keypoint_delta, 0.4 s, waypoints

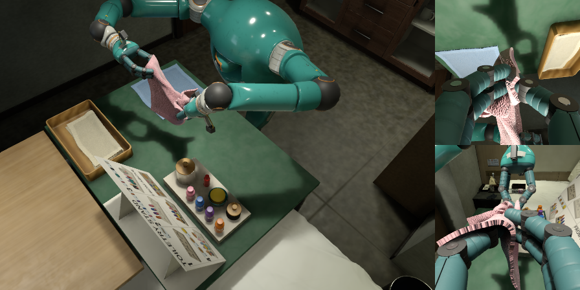R -181 733 811, 77 17 -62, -63 0 -78, 0, tips 0 -8 146, 12 5 147, -12 6 148. L -60 799 689, -39 81 43, -82 -10 -56, 0, tips 0 10 146, 12 -4 147, -12 -5 148. Base. Camera 1057, 4 81 58, 100 -5 0

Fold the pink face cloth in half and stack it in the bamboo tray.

R493499513496500495495500495t500523487i500481490m500481490 L504497499498498502497496504t500476487i500517491m500521489 B500500500
